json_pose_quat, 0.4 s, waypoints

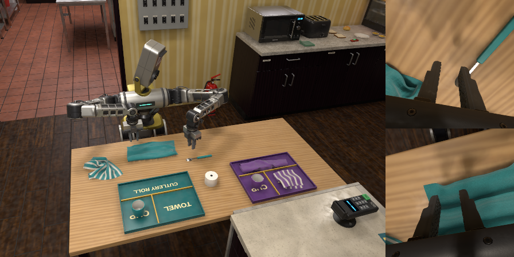R 257 -101 62, 0 0 -100, 0 100 0, 28. L 404 213 65, 0 1 -100, 93 37 0, 26. Base. Camera 1707 -229 1178, -77 26 -58, 29 95 4
{"right": {"position": [0.257, -0.101, 0.062], "rotation": [0.001, 0.000, -1.000, -0.001], "gripper": 0.028}, "left": {"position": [0.404, 0.213, 0.065], "rotation": [0.004, -0.562, -0.827, -0.001], "gripper": 0.026}, "base": [0.000, 0.000, 0.000]}

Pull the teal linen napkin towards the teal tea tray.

{"right": {"position": [0.258, -0.101, 0.062]}, "left": {"position": [0.350, 0.158, 0.075], "rotation": [0.003, -0.363, -0.932, -0.001]}}
